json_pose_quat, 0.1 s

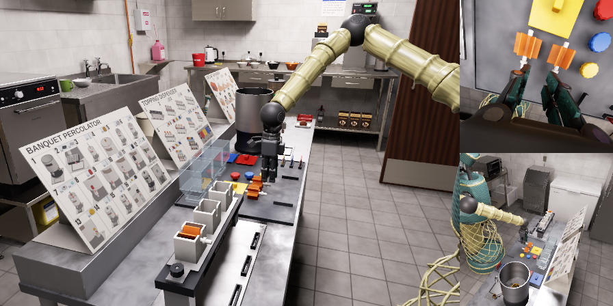R 715 -231 96, 0 1 -100, -9 -100 -1, 32. Base. Camera 642 829 614, 19 -91 -38, -98 -21 0
{"arm": {"position": [0.715, -0.231, 0.096], "rotation": [0.004, -0.999, 0.044, 0.002], "gripper": 0.032}, "base": [0.000, 0.000, 0.000]}

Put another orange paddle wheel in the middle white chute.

{"arm": {"position": [0.710, -0.258, 0.086], "rotation": [0.001, -0.999, 0.043, 0.002]}}
